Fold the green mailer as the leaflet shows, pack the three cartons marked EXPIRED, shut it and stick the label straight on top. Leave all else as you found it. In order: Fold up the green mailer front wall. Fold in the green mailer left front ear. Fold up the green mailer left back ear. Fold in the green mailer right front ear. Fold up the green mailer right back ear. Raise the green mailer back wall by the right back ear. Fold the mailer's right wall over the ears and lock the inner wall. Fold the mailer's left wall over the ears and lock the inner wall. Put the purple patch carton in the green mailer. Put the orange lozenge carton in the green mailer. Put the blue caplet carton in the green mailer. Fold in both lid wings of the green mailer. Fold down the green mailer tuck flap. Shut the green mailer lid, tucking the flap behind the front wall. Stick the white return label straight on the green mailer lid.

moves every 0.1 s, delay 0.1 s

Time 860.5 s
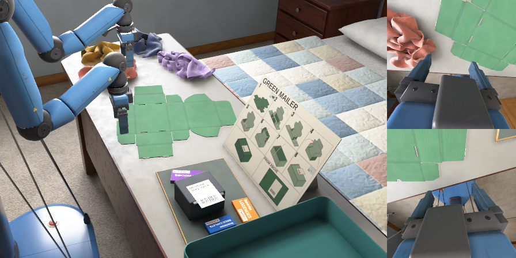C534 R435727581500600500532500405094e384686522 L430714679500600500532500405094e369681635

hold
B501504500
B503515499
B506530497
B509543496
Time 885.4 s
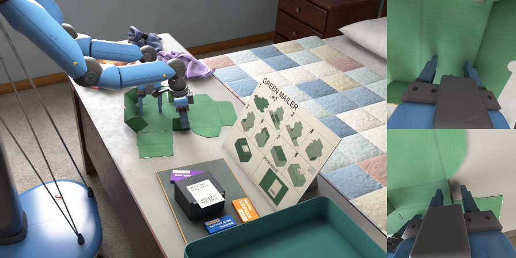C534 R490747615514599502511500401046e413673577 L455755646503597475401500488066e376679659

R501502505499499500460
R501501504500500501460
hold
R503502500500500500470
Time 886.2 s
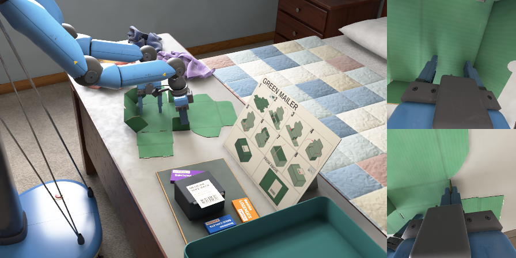C534 R490747616514599501512500401006e413673578 L455755646503597475401500488066e376679659

R496496500501500490500
R490493499502500483500
R485491499502500479500
R480493500499502480500
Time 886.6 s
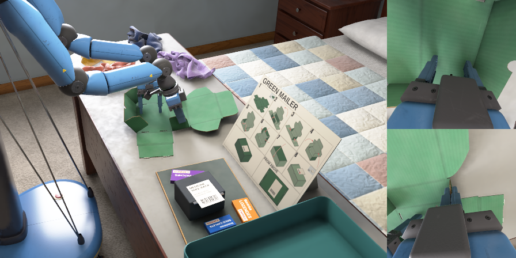C534 R487744616534594504512499401006e402679573 L455755646503597475401500489066e376679659

R476495501496505483500
R474499503494510490500
R472503505493515497500
R471510506497518502500
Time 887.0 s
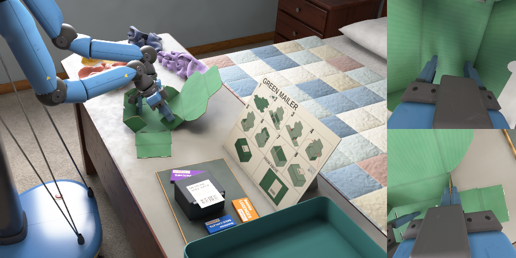C534 R476742615555583492499491400002e386685567 L454755646502597475400500490065e376679659

R471518509504517506500
R473525508510513511500
R479528506514508513500 L500511499499498500500
R488525505511503511500 L498493502504498501500
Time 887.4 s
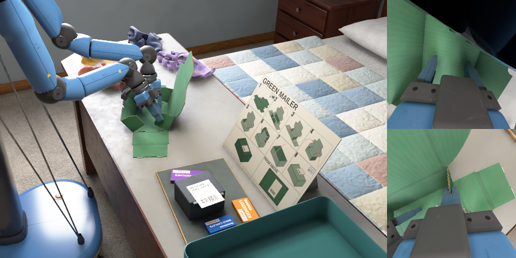C534 R466745617550585483476495403004e385684570 L454755646503597476401500490066e376678659

R496521503 L494472506509499502528
L494456511511499501500
R501517501503498506500 L489455515511499501500
L483464523511499501500
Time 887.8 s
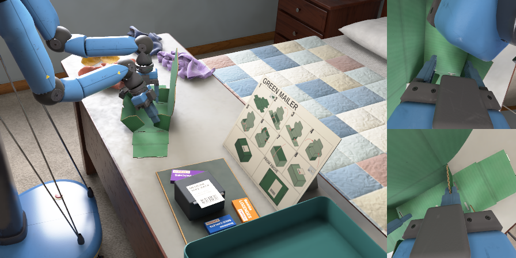C534 R464747618546588486473499404004e384685568 L450741649502599489401500489077e371681657

L479477529509499502500
L480500532505499502500
L486519531
L503518520
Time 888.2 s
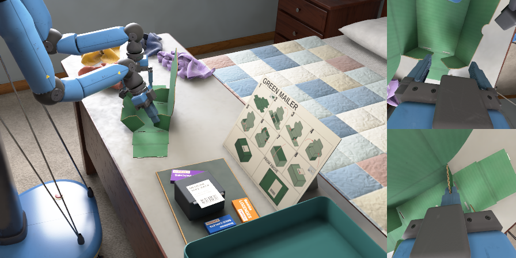C534 R464747618546588486473499404004e384685569 L441735661501600500401501489094e363684658

L519508508
L526502503
L525500502501500500487
L519503501
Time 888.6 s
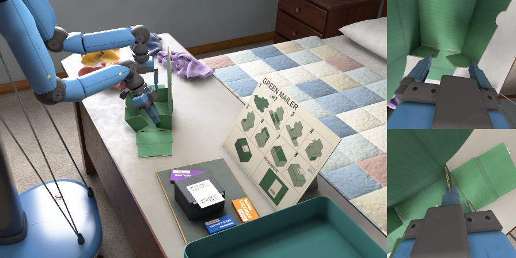C534 R464748619545588488475499403002e384685569 L448738665500600500401500488094e367682660

L514506500500500500476
L511509500
L509511500500500500485
L506512500
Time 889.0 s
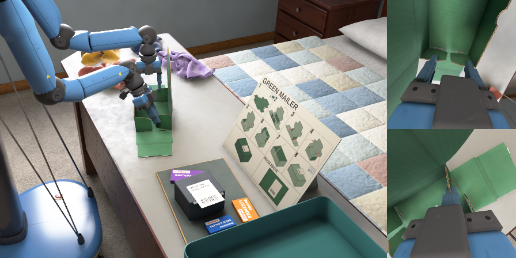C534 R464748619545588488475500403002e384685568 L453738665500600501401500489070e374680660

L504514500
L504515500
hold
hold
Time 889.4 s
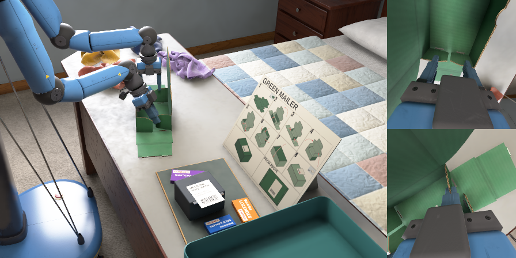C534 R464748619546588488476500403002e384685569 L454739665500600501401500489062e375679660

R504503501500500501500
hold
hold
hold
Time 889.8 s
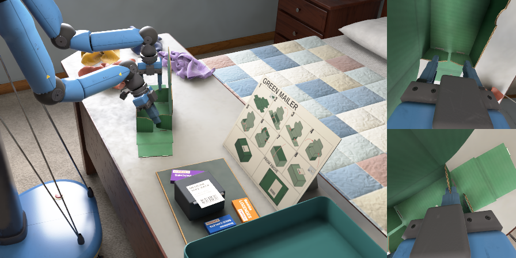C534 R465748619545588488475500403002e384685569 L454739665500600501401500489062e375679660

hold
R502502501
hold
hold
hold
R502502501500500500511
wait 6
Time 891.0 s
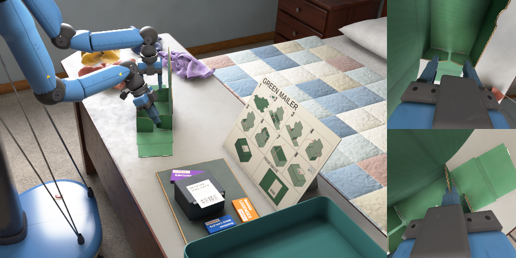C534 R465748619545588488475500403002e384685569 L455739665501600501401501489062e375679660

hold
hold
hold
R502500501500500501500
R498487500501500503500
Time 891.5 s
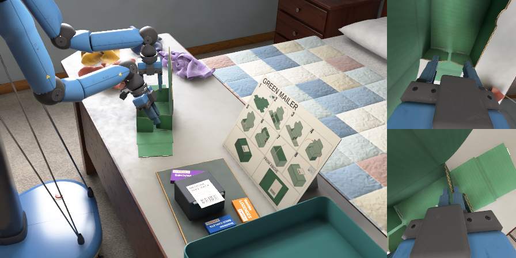C534 R464748619545588488475500403013e384685569 L455739665501600501401501489063e375679660

R494472497501499504500
R495466486500496507500
R498469474500493510487
R503482463500492512500
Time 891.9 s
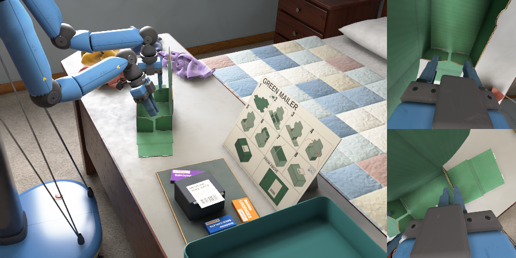C534 R462735614539592491480499402013e382686566 L455739665501600501401501489063e375679660

R506497455500491512500
R508507451500491512500
R508513452500491512500
R508522458500491512500
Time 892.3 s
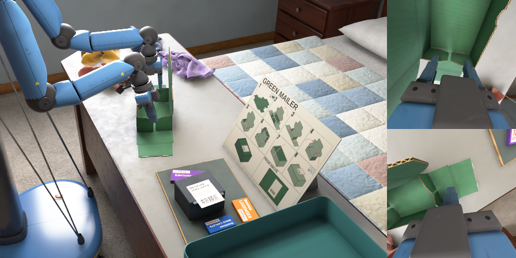C534 R463733597524597496492498400000e380686560 L455739665501600501401501489063e375679660

R508531462500491512500
R509535465500491511500
R508536468500491511500
R507530475500494508500
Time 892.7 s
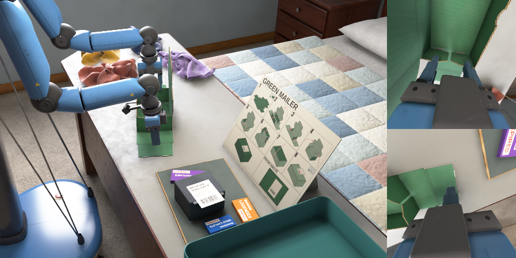C534 R465745579507600499506499400000e385686559 L455739665501600501401501489063e375679660

R506520484
R504510493
R502504498
hold
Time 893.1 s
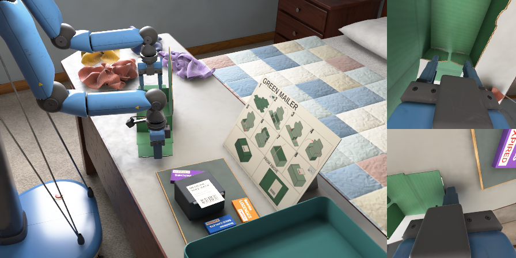C534 R467754571500600500512500401000e389685558 L455739665501600501401501489063e375679660

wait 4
R503502501
hold
hold
hold
R501506504500501501500
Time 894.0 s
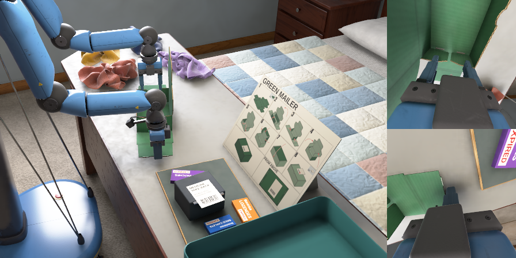C534 R467754571501600500512499401000e389685558 L455739665501600501401501489063e375679660

R499510508
R499508510500501501500
R500504510
R502501506
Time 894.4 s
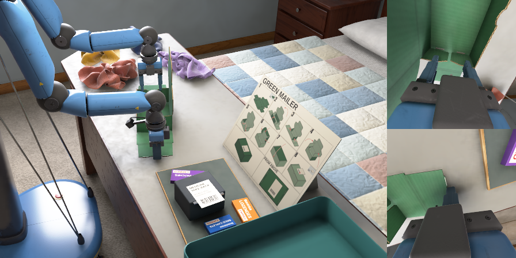C534 R466757573500600499510499400000e389685559 L455739665501600501401501489063e375679660

R502500506
R502497505503500501500
R502494506506499501500
R502490507512499502500
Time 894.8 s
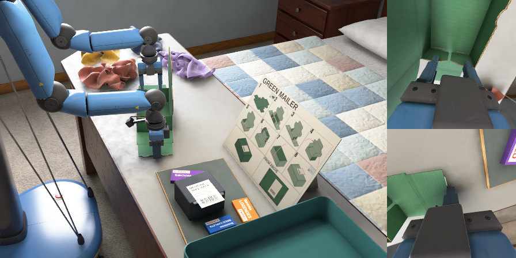C534 R466755573500600501510501400000e389685559 L455739665501600502401501489063e375679660

R502486509518500502500
R502484513523500503500
R502485517526500503500
R502489522527500503500 L500515499
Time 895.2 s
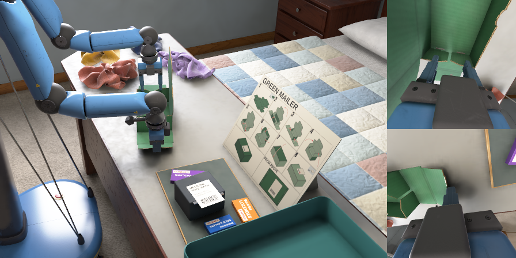C534 R466749575497597523510523403000e389685556 L455739665501600502401501489062e375679660

R504494527525500503500
R506499527517500502500
R507500524509500500518
R505491521501502497500
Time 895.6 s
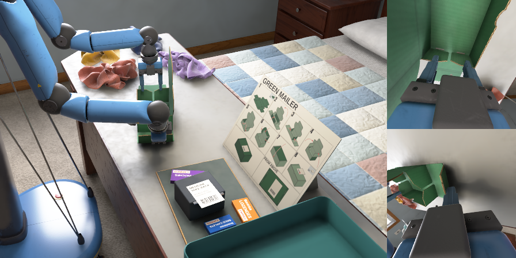C534 R467745586494583555509556417000e392684555 L455739665501600501401501488063e375679660

R502480520496504495538
R501478519494504493500
R500480519493504492540
R500485521492504492538
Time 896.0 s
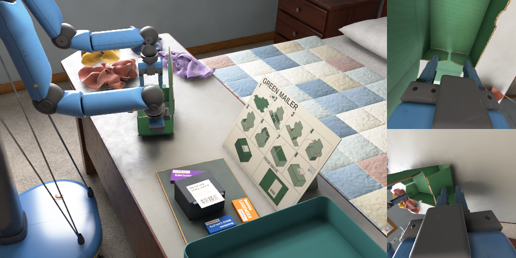C534 R467737594504586550509550414028e387685556 L455739665500600501401500488062e376679660

R500489522491504492540
R501494523492503492527 L499515500499500501500
R501497524492503493520
R501500522493503493500
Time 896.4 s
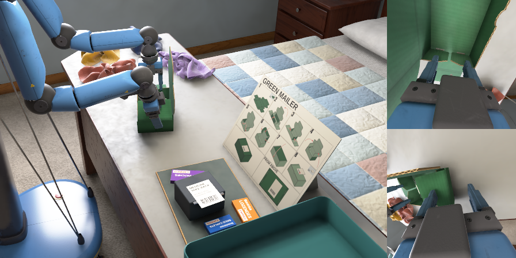C534 R466732603519591538510537408082e380686558 L455739665501600501401501488063e375679660

R502504520494502492500
R502508519495502492500
R503511518496502492500 L498514500
R503513514497502492500 L498508500
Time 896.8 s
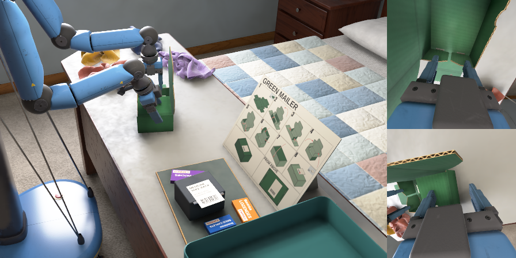C534 R466733612532590529510527404083e378686558 L455739665501600501401501488062e375679660

R503514511498502493492 L498503500
R502514508499502493500 L499502500
R501513507499501494479
R499513505497501496500
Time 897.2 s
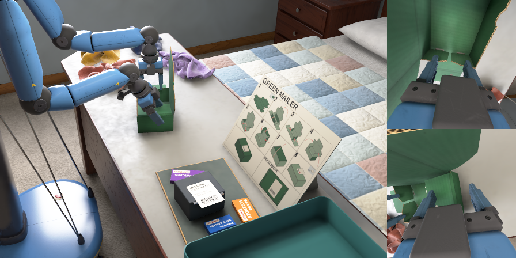C534 R467739616542587525510524403077e375687558 L455739665500600501401500489064e375679660

R499513504495500498477
R501515504491500498500
R502516503487501496487
R502514500487500494500
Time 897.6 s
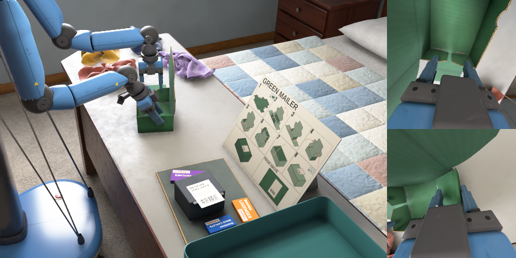C534 R467745618547587516510513401041e377687559 L455739665500600501401500489064e375679660

R501510497490500495490
R501509494492500497488
R501507494493500499490
R501507491492500500500
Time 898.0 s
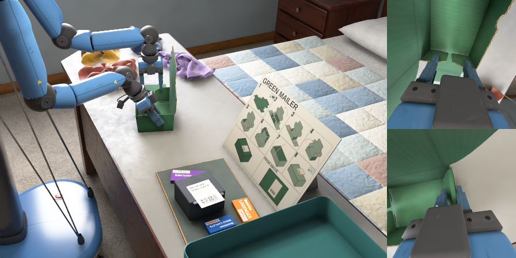C534 R467747617553585504511498401026e378686561 L455738665500600501401500488063e375679660

R501506489490501500490
R501504488488501500500
R501503488486501500500
R501504490487501500500
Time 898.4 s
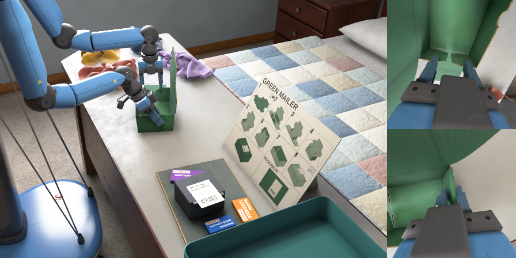C534 R467746616554584502511495401026e378686561 L455738666500600501401500488063e375679660

hold
hold
R500503496501502502500
R500500500510502503500
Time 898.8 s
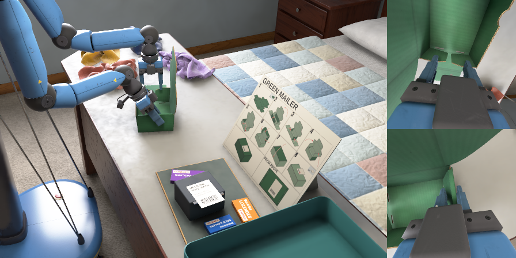C534 R467746616554584501511494401024e378686561 L455738666500600501401500488063e375679660

R500498499508501502490
R501496497504500501491
hold
hold
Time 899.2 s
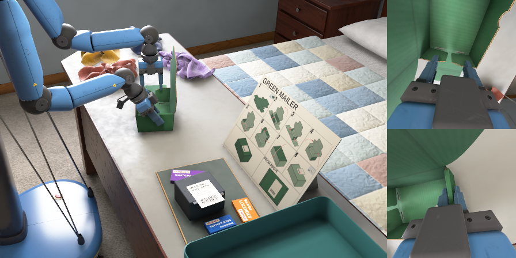C534 R467745615551585512510508401017e375687558 L455738665500600501401500489063e375679660

hold
hold
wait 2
R501500499500500500512
hold
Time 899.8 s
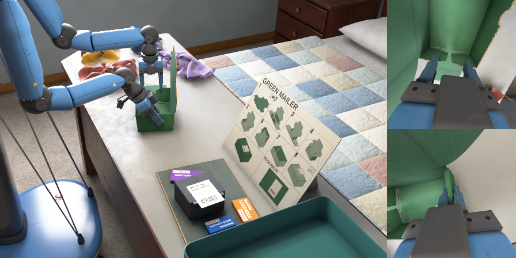C534 R467745615552585511510507401016e375687558 L455738665500600501401500489063e375679660

hold
R500500500
hold
hold
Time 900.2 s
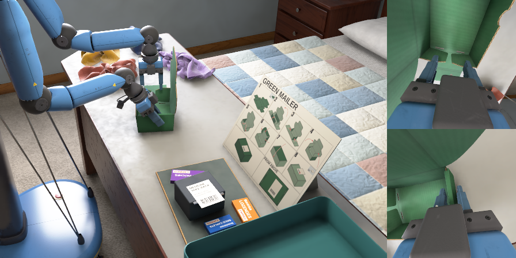C534 R467745615552585511510507401028e375687558 L455738665500600501401500489063e375679660

R500502500497500500504
R501505499491500499500
R501507500487500499496
R500509501485500499500
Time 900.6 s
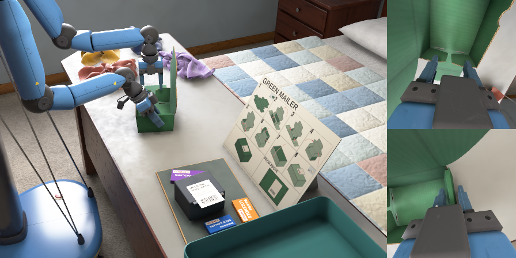C534 R468746614552585504510498401032e376687559 L455738665500600501401500489064e375679660

R500507501488500499486
R500503500494500499500
R500500498499500500490
R500501496499500500490
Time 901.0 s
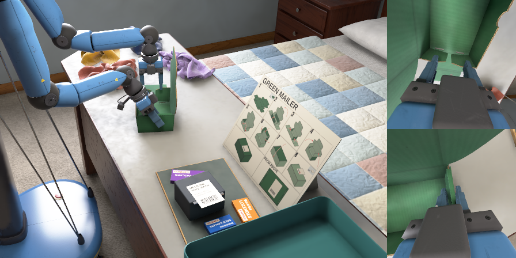C534 R467748614554584493510485402020e380686563 L455738666500600501401500489063e375679660

hold
hold
hold
hold
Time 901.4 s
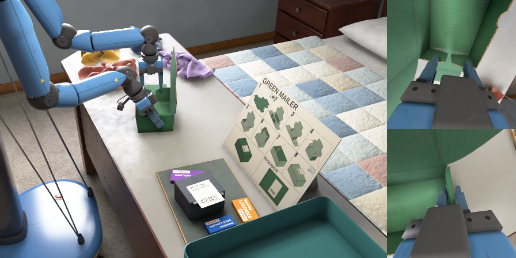C534 R467748614554584493511485402019e379686563 L455738666500600501401500489063e375679660

hold
hold
R500500500500500500495 L500500500500500500500
hold
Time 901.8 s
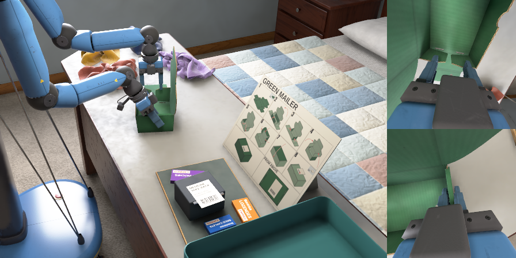C534 R467748614554584495511487401016e379686563 L455738666500600501401500489063e375679660

hold
hold
hold
R500508499
R500515498497501499500 L500500500
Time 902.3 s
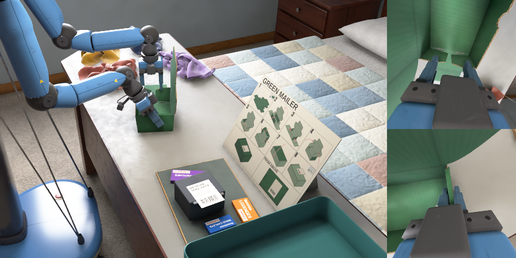C534 R467748614554584496511488401016e379686562 L455738665500600501401500489063e375679660

R499523498498501500500 L501499500
R499531498 L502497501
R499528497497501501500 L503493501
L502490504500500501460
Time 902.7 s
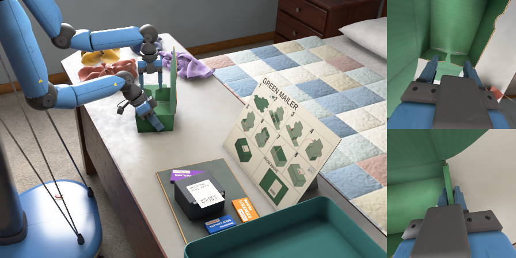C534 R467752614554584497510490401018e379686563 L455737665501600501401501489063e375679660

R500515497 L501491516500499500460
R500512497 L501495529500496500460
R500511497 L500500536499482501500
L499503537500468501500
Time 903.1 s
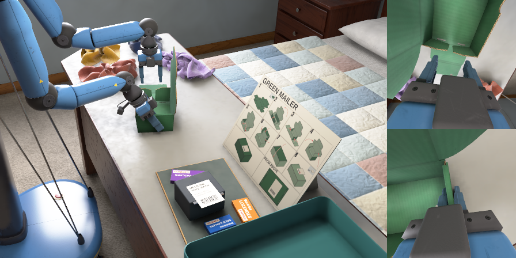C534 R467753614554584497510490401016e379686563 L454733674500600501402501482059e375679662

L498506536500462500460
L498508535500461500462
L499512534500461500500
L500517532500461500500
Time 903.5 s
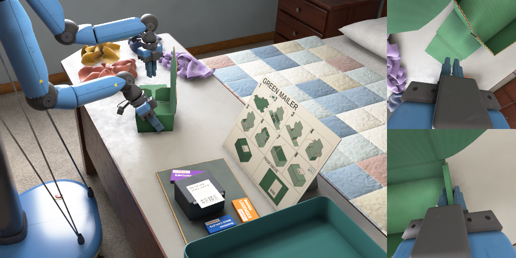C534 R467753614554584497510490401016e379686562 L453736690500600500428500431002e376678668

L500522529500461500500
L500525527500460500500
L500527525500460500500
L500526523500463500500
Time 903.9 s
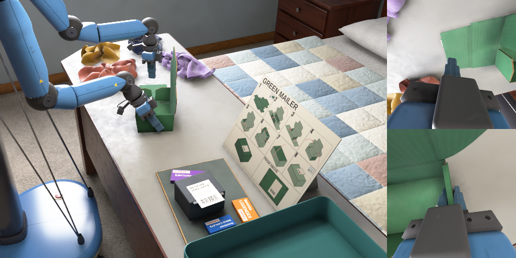C534 R467753614554584497510490401016e379686562 L452746702500600500480500402000e379676673

L501520518500476500500
L501513512500490500500
L501507506
L501503502
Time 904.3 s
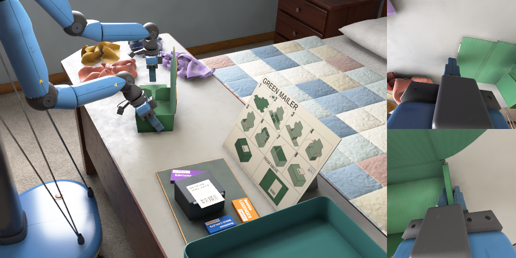C534 R467753614554584497510490401016e379686562 L452753709500600499511499401000e382673677

hold
hold
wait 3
L501500500
hold
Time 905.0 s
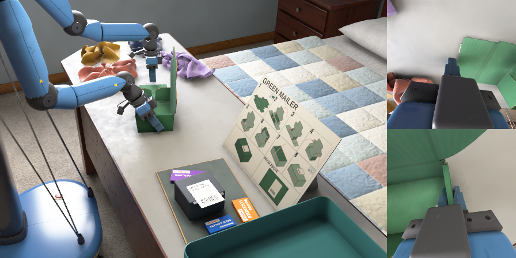C534 R467753614554584497510490401016e379686562 L452753709500600500510500401000e382673678

hold
hold
L504509500
L507514499501501501500
L506510496
